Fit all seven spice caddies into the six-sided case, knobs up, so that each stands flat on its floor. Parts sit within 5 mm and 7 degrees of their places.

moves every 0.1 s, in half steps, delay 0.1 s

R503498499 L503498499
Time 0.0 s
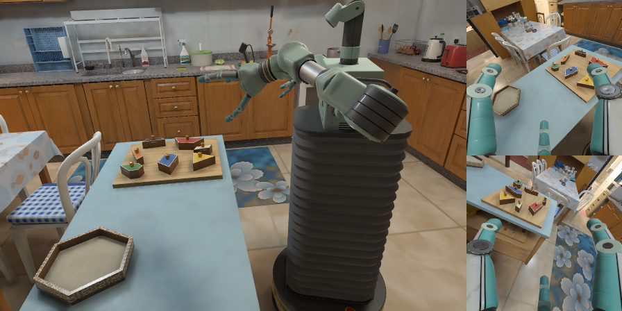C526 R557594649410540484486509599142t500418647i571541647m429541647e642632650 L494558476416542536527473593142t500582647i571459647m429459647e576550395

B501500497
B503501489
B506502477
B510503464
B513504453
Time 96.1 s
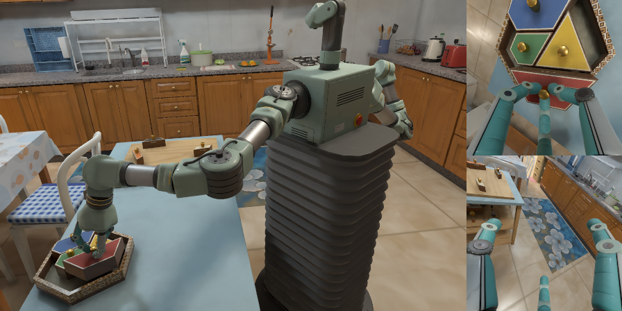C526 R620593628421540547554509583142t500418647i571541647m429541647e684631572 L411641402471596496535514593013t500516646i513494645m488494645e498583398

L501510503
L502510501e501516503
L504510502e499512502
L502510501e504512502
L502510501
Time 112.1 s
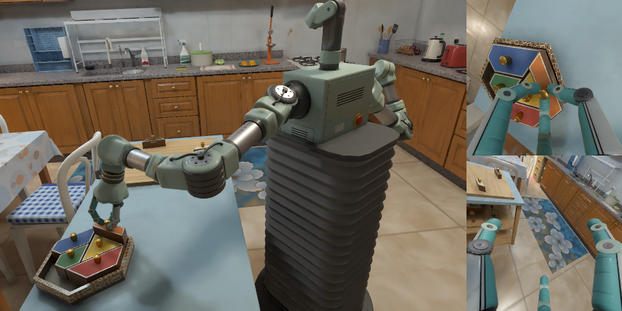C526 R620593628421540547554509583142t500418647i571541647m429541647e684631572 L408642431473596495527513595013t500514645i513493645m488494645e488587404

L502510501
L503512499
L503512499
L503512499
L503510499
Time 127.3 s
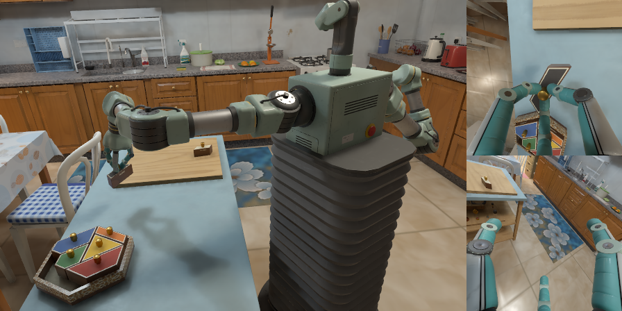C526 R635593601427540555563509577142t500418647i571541647m429541647e693632539 L398624485474596510572512568013t500514646i513493645m487493645e455567422

L496498344498428499500
L494496345497428501500e542538442
L494496344497428501500e538536449
L494496345499428502500e535534457
L496498344498430499500e533516460
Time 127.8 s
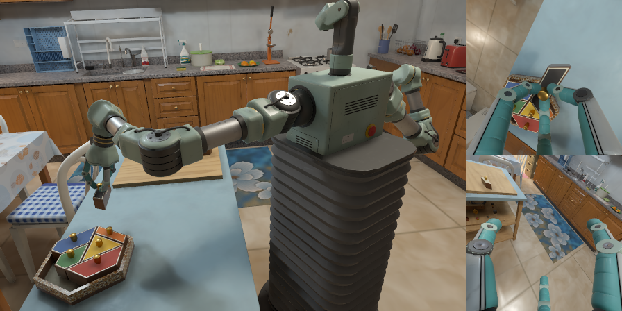C526 R635593601427540555563509577142t500418647i571541647m429541647e693632539 L396624449472596495523512596013t500514646i513493645m487493645e466577406

L496496344498430499500e530494463
L496498344498434499500e527474466
L494498344499436502500e522472471
L493502347499440502500e516474479
L495506353499442502500e510484487
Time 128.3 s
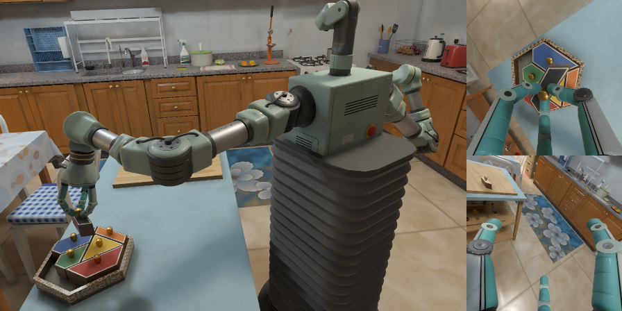C526 R635593601427540555563509577142t500418647i571541647m429541647e693632539 L395625419478596483480512597013t500514646i513493645m487493645e471575400

L496514369498450499500
L497522386497458501500
L499536420499470502500
L501546450499480502500
L502546477
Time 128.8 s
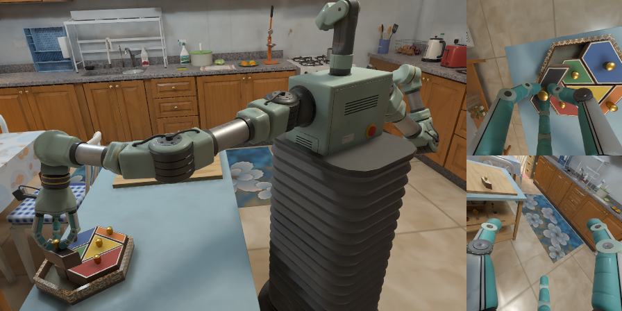C526 R635593601427540555563509577142t500418647i571541647m429541647e693632539 L393629393485596476447513584013t500514646i513493645m487493645e472573399

L502538492
L503524499500498500500
L502512501
hold
hold
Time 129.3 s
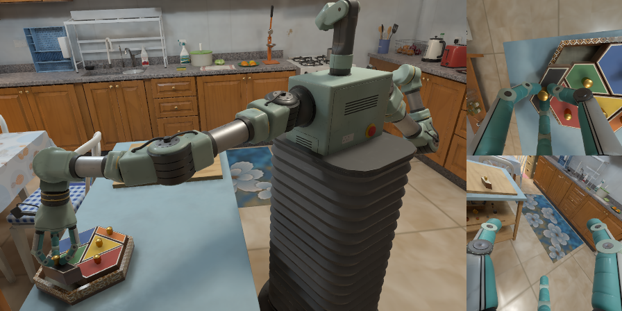C526 R635593601427540555563509577142t500418647i571541647m429541647e693632539 L393637390487596476443513581013t500514646i513493645m487493645e471575399

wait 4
L502496501
L501500503
L500504504501500503500
L500506504
L501508503
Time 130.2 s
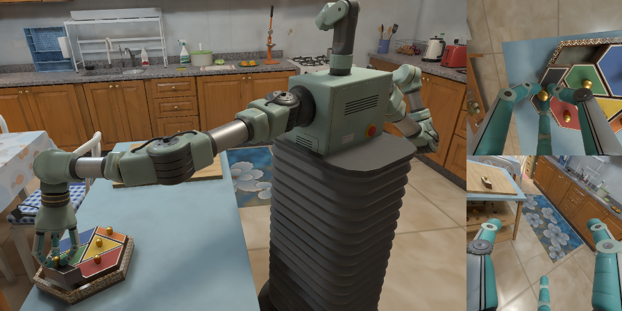C526 R635593601427540555563509577142t500418647i571541647m429541647e693632539 L393638390486596476443512581013t500514646i513493645m487493645e471575400

L504508502
L503508503
L505508504
L505510504t499486492
L505510504
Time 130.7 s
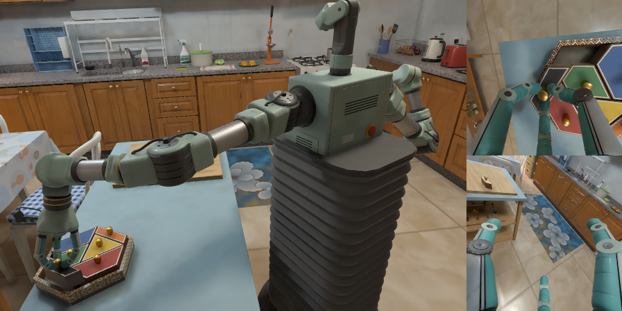C526 R635593601427540555563509577142t500418647i571541647m429541647e693631539 L393641391486596476443512581013t500514646i513493645m487493645e471576400

L504510502
L504510502
L502510501
L504510502
L503510499
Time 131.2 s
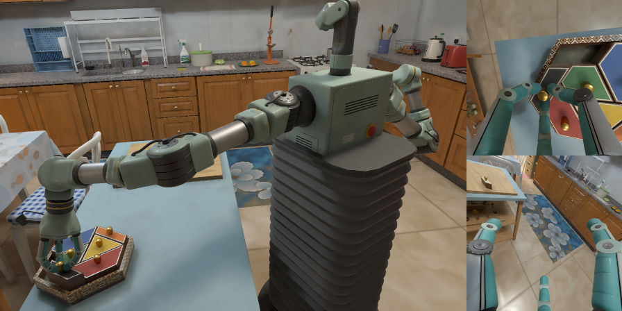C526 R635593601427540555563509577142t500418647i571541647m429541647e693631539 L393644391486596476443512581013t500514645i513493645m487493645e471577400

L503510499e502512501
L503510499
L504510500
L503510499
L503510499
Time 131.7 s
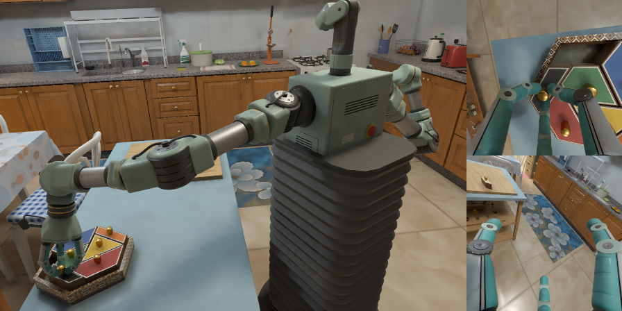C526 R635593601427540555563509577142t500418647i571541647m429541647e693631539 L393647391486596476443512581013t500514645i513493645m487493645e471578400

L503510499
L502508501
hold
hold
hold
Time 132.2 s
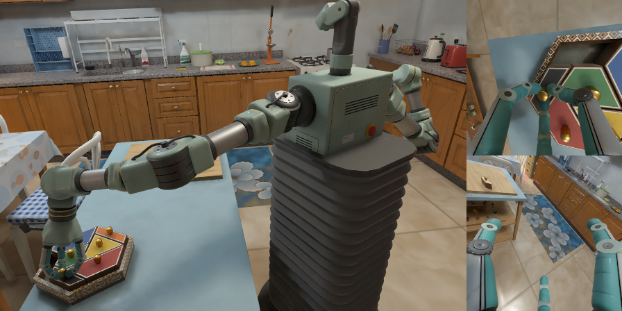C526 R635593601427540555563509577142t500418647i571541647m429541647e693631539 L393649391486596476443512581013t500514645i513493645m487493645e470579401

hold
Lt499491495i491507495m510507494
Lt500498499i498502499m502502499
Lt500501500i501500500m499500500
Lt500502500i502499500m498499500
Lt500503500i502499500m497499500
L503498499m498499500
Li501499500m498499500
hold
L503492499t500501500m498499501
L503480499m498499501
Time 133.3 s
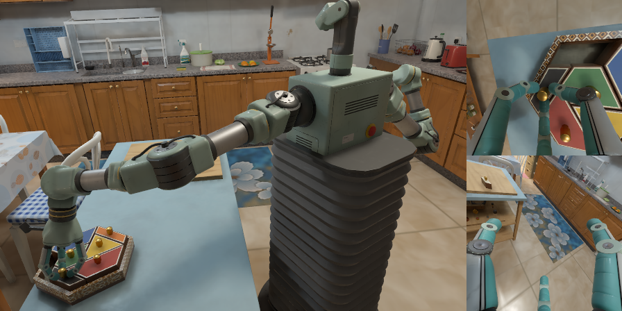C526 R635593601427540555563509577142t500418647i571541647m429541647e693632539 L393649391486596476443512581019t500517645i516491646m485491645e470579401

L503458503500502500500t500504501i503498500m496498501
L508430512501506498500t500505501
L514412533502514496500
L529414572502524495500m499499500e518478480
L541428609505532494500t500501500i501499500e517486481
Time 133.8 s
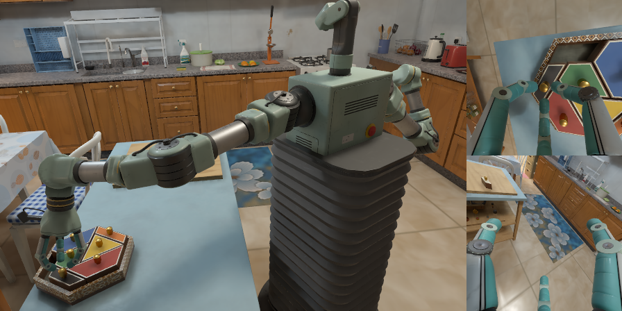C526 R635593601427540555563509577142t500418647i571541647m429541647e693631539 L394640393486596477446512583028t500522646i519490646m481489646e472576399

L550450637505538494500m499499500e516494485
L553468649505542494500e504492495
L557484656505546494500e496498505
L558492656506546492500e484498515
L558496656507548494500e480498520
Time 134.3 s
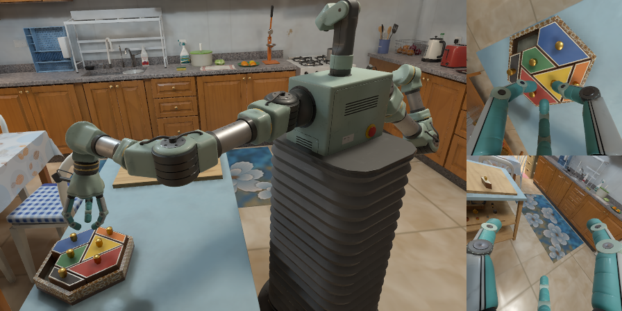C526 R635593601427540555563509577142t500418647i571541647m429541647e693632540 L403630420484597484471511595030t500523646i520489646m480488646e474574396

L558498656507548494500e471494529
L557498656506550496500e466494537
L557498656506552496500e460494545
L557498656506552496500
L557498656507554499500
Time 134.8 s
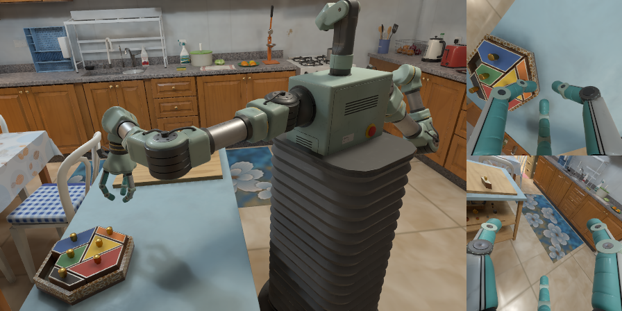C526 R635593601427540555563509577142t500418647i571541647m429541647e693632539 L414630453483598493506508600030t500523646i520489646m480488646e468573402

L557496654507554499500
L557496654508554502500
L557496654507554503500
L557498654507554503500
L557498654506554505500e453482604
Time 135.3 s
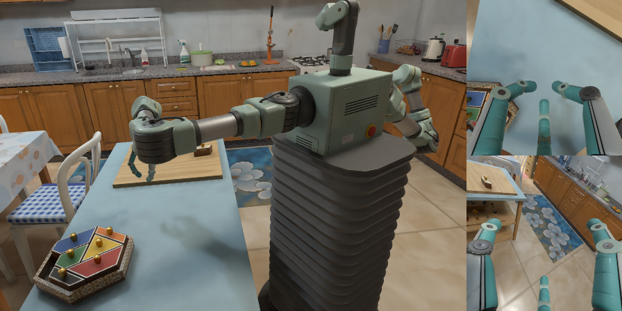C526 R635593601427540555563509577142t500418647i571541647m429541647e693632539 L426630486483598504543504590030t500523646i520489646m480488646e458570417

L557498654506552505500e456482612
L557498654506552507500e459480618
L556496653505552509500e465482625
L556496653505552509500
L556496653506550511500
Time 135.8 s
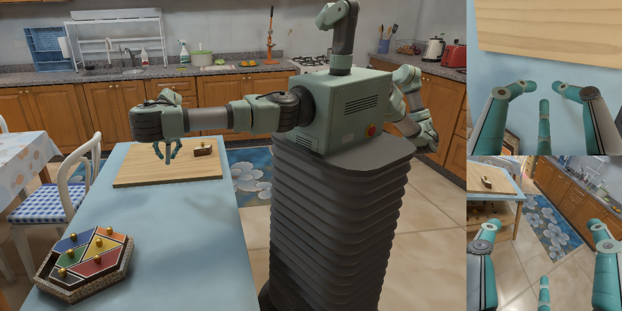C526 R635594601427540555563509577142t500418647i571541647m429541647e693632539 L437630519482597514574504567030t500523646i520489646m480488646e449566440

L557498656506550511500
L557498656506548511500
L557500654506546511500
L556500653505544513500
L556506653505544513500
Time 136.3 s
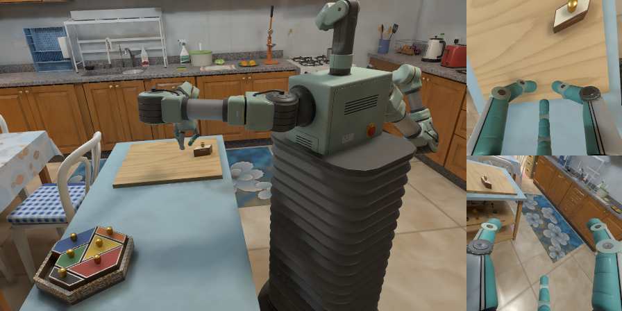C526 R636593602427540555563509577142t500418647i571541647m429541647e693632539 L448630552481595524592509538030t500523646i520489646m480488646e446565469

L554514646505540513500
L548526630503536512500
L540532606504528511500
L526536569503522508500
L514532537504514506500
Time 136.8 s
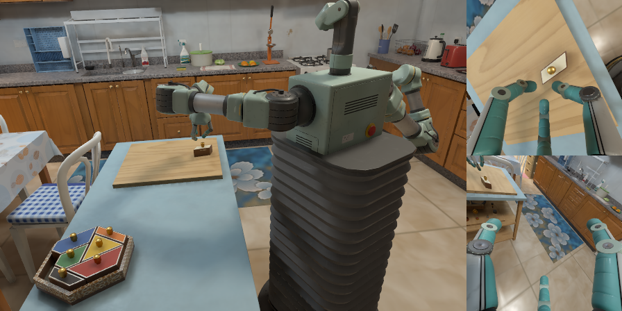C526 R636594602427540555563509577142t500418647i571541647m429541647e693632539 L459634582480593531598517511030t500523646i520489646m480488646e452567496

L505522513
L501512503
hold
hold
hold
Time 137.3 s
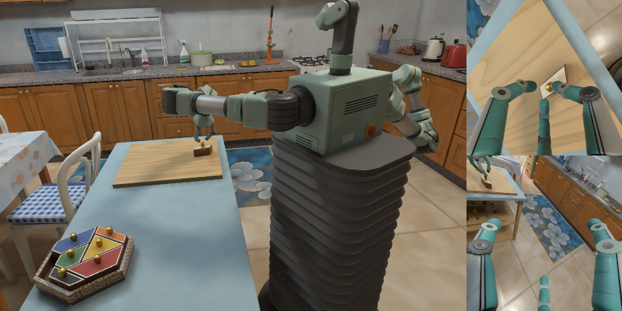C526 R636594601427540555563509577142t500418647i571541647m429541647e693632539 L461639587480592533598520505030t500523646i520489646m480488646e454570501

hold
hold
hold
L498498495
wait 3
L500506496
L501516494
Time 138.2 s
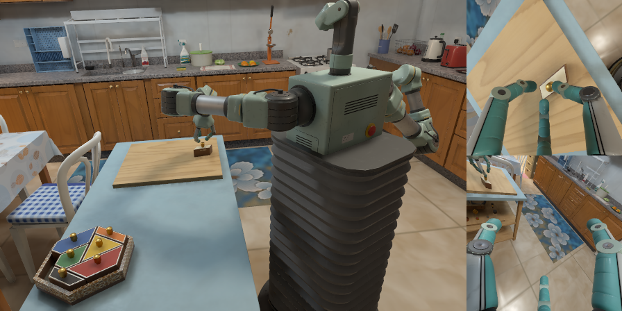C526 R636594602427540555563509577142t500418647i571541647m429541647e693632539 L460639587480592533598520505030t500523646i520489646m480488646e454570500

L501532494
L502540495t500497500i498501500m503502500
L502540495t500489500i491505500m510506500
L502532496t500489500
L500518496t500497500i498501500m502501500
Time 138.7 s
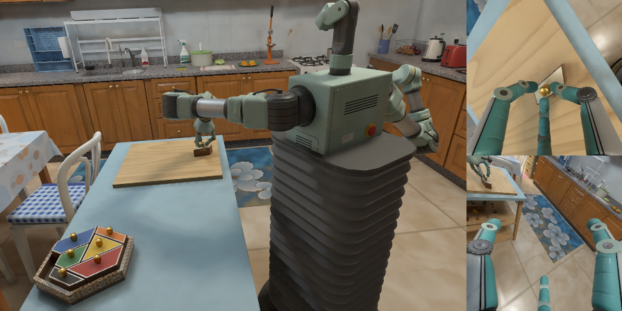C526 R636594602427540555563509577142t500418647i571541647m429541647e693632539 L461646586480592533598519505019t500517647i516491646m484491647e454574500

L499508497t500498498i495503497m504502497
Lt500493495i488507492m511507492
Lt500489493i483510489m517510489
Lm515509490
Lt500490495m515509491
L500494496m514508492
